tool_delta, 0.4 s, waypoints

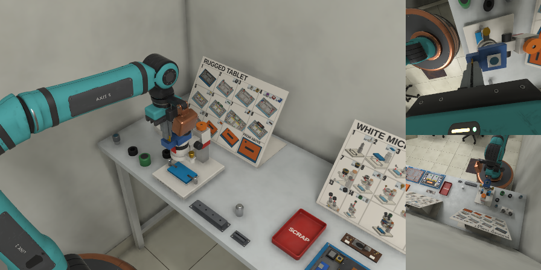R -135 704 897, 0 100 0, 69 0 72, 2. Base. Camera 934, -2 62 78, 100 3 0

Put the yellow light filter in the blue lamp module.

R500500502500500500510 B500500500
